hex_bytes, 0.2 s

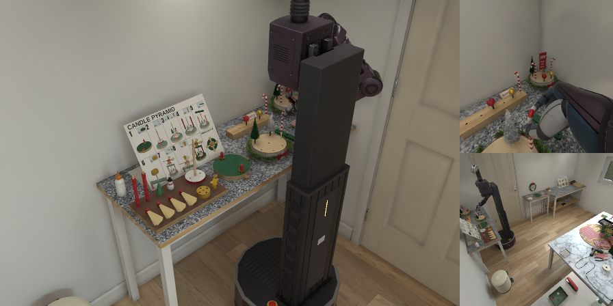R 240 984 1754, -60 76 27, 40 -1 92, 19, tips 13 17 105, 12 60 105, 6 37 56, -8 35 49, -18 34 45. Base. Camera 1949, -1 57 82, 100 1 0

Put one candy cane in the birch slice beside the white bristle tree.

7F87FC80F800800800F47800800800800800800800800800800800800800800800800800800
